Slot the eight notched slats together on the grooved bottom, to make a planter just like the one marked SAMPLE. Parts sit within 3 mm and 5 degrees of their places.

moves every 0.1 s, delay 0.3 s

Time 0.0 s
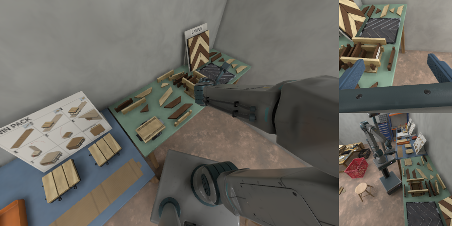C557 R558597355550549571581502442110e547519242

hold
B502500497
B506500488
B512500475
B519499461
R502500501 B525499450
B529498441
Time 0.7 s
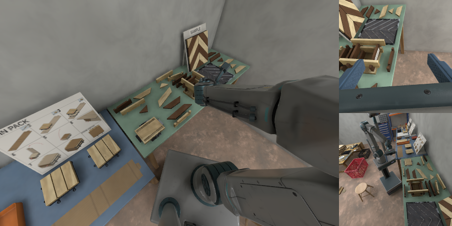C556 R558597355550549571581502442110e547519241

B533498434
B536498427
B539497424
R501501500 B540497420
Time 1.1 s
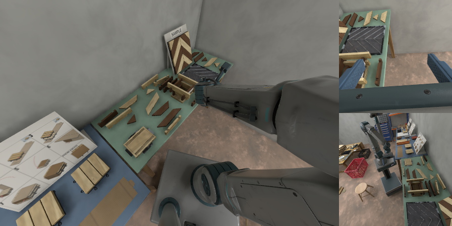C556 R559597355550549571581502442110e546519240

B540497420
B539497423
B537497427
B534498433
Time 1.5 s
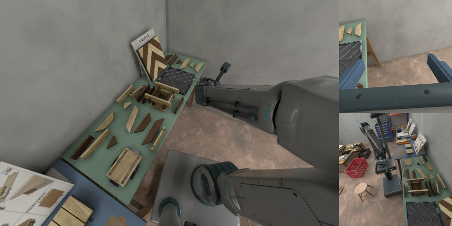C557 R559597355550549571581502442110e547519241

B530498441
R499499499 B526498450
B520499460
B514499473
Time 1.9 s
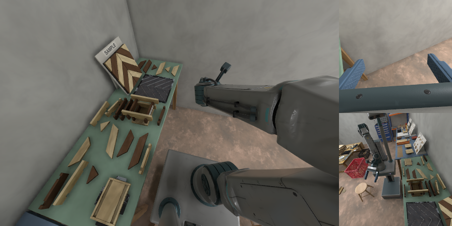C557 R559597355550549571581502442110e547519241

B508499485
R499500499 B503499496
R499500500 B501499505
B501499512
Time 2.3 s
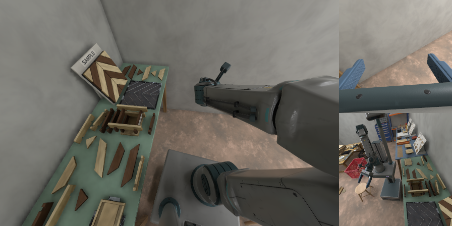C557 R559597355550549571581502442110e547519241

B502499520
B503499527
B504500534
R499500500 B505500540
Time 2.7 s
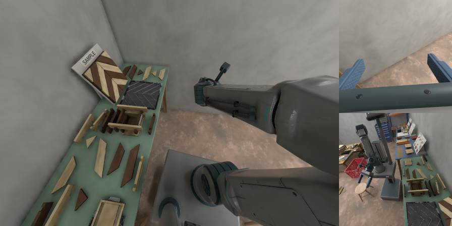C557 R558597355550549571581502442110e547519242

B506500547
B507500553
B508500559
B509500564
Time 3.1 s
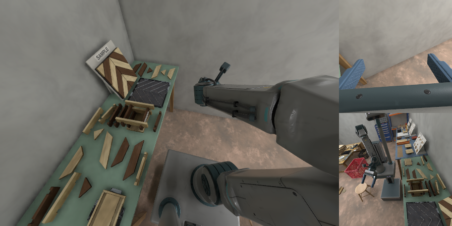C557 R558597355550549571581502442110e547519241

B509500569
B509500574
R499500500 B510500578
B511500582
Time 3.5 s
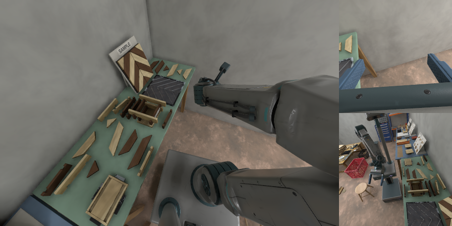C557 R558597355550549571581502442110e547519242

B511500586
B511500589
B512500590
B512500591
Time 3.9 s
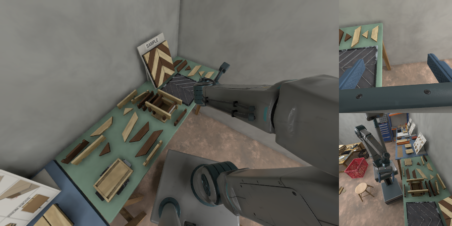C557 R558597355550549571581502442110e546519241

B512500593
B512501593
B512501593
B512501591
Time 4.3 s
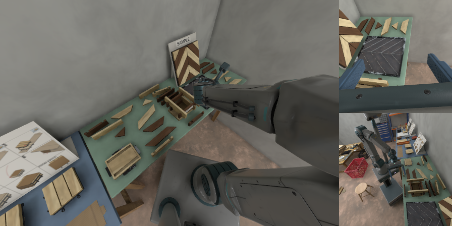C556 R558597355550549571581502442110e546519241

B512500589
B511500587
B511500585
B511500581
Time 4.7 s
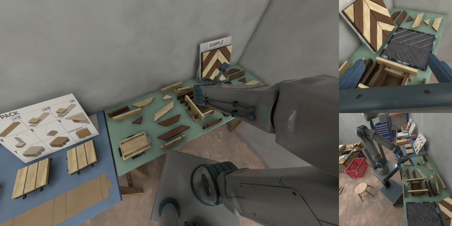C556 R558597355550549571581502442110e547519242

B510500577
B509500573
B509500568
B509500562
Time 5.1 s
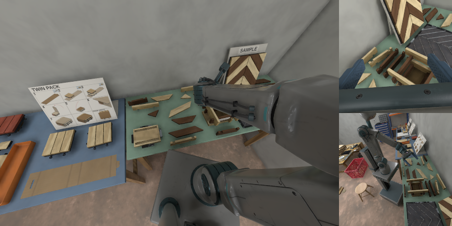C557 R558597355550549571581502442110e546519242

R501500500 B508500556
B507500550
B506500544
B505500537
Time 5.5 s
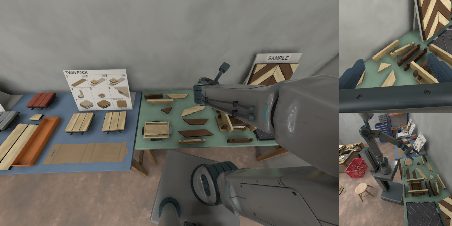C557 R558597355550549571581502442110e547519242

B504500530
R501500500 B503500522
B502500514
R501500500 B501500506
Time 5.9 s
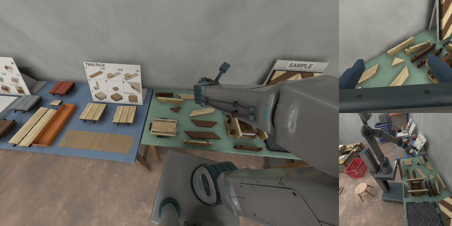C557 R558597355550549571581502442110e547519242

hold
hold
R505500496499502501494 B500500500
R510501492498504502488
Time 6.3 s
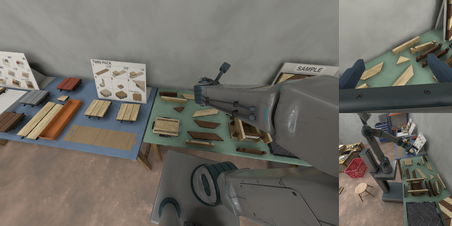C557 R558597355550549571581502442110e547519242

R517501486497507504500
R523501482497509505493
R530501476496512507500
R535502471495514509494
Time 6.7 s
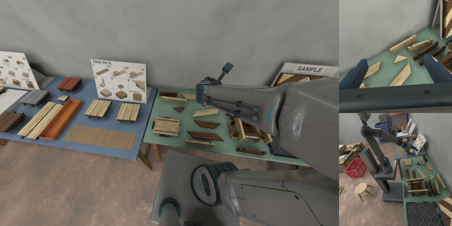C557 R562598352553552567578503437098e547519239

R537502469495515510500
R538502468496516510494
R539502468496516510500
R538502468497516511494
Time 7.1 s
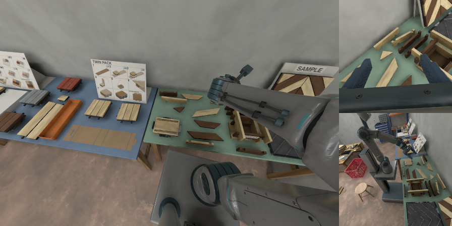C556 R578598339557564551562507422079e548521231

R538502468498516511500
R538501468498516511494
R538501468498516511500
R537502468499517511494
